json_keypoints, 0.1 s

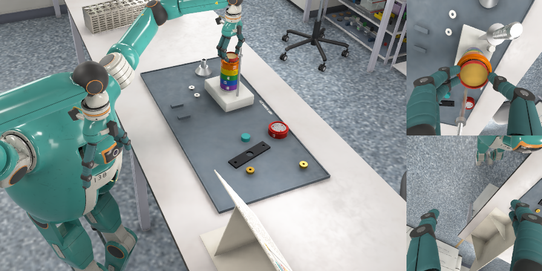R 319 -191 367, 0 0 -100, 1 100 0, 126, tips 0 -75 146, 12 74 147, -12 74 147. L 281 649 212, 1 0 -100, 38 93 1, 48, tips 0 33 146, 12 -32 146, -12 -32 147. Base. Camera 858 -775 1108, -33 68 -65, 89 45 1
{"right": {"points": [318.5, -191.3, 486.9, 318.6, -264.4, 366.9, 319.4, -118.3, 366.9], "thumb": [0.0, -74.9, 145.6], "index": [11.5, 73.6, 146.7], "middle": [-11.5, 73.6, 146.7]}, "left": {"points": [280.6, 648.6, 332.5, 294.2, 680.5, 212.6, 268.6, 617.3, 212.3], "thumb": [0.0, 33.2, 145.5], "index": [11.5, -31.9, 146.5], "middle": [-11.5, -32.3, 146.5]}, "base": [0.0, 0.0, 0.000]}

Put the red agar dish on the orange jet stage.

{"right": {"points": [318.7, -191.4, 486.8, 318.7, -264.5, 366.8, 319.6, -118.4, 366.8]}, "left": {"points": [280.7, 648.7, 329.4, 291.6, 673.9, 209.6, 271.4, 624.1, 209.3], "thumb": [0.0, 27.0, 144.0], "index": [11.5, -26.4, 145.5], "middle": [-11.5, -26.5, 145.6]}, "base": [-0.1, 0.1, 0.000]}
